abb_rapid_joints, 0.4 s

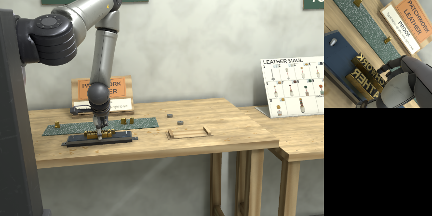R joints 121 27 -9 133 -16 51 -16, 368 -229 27, 3 0 -100, 100 0 3, 43, tips 13 1 104, 13 76 105, 6 37 55, -9 36 49. Torso joints 836. Base. Camera -750 -312 435, 95 -12 -28, -14 -99 -3
MoveAbsJ [121.0,26.9,-8.8,132.7,-16.0,50.6,-15.6], vmax, fine, tool0;
g_MoveTo 43.2;
Set_thumb [12.8,0.7,104.3];
Set_index [12.7,76.3,105.2];
Set_middle [5.5,36.6,54.9];
Set_ring [-9.0,35.8,48.9];
Set_torso [835.8];
Set_base [0.0,0.0,0.0];

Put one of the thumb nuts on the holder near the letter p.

MoveAbsJ [128.5,25.7,-11.4,136.7,-15.6,47.7,-15.1], vmax, fine, tool0;
g_MoveTo 42.6;
Set_thumb [12.8,2.0,104.4];
Set_index [12.7,76.8,105.2];
Set_middle [5.5,36.8,61.2];
Set_ring [-8.5,34.2,54.4];
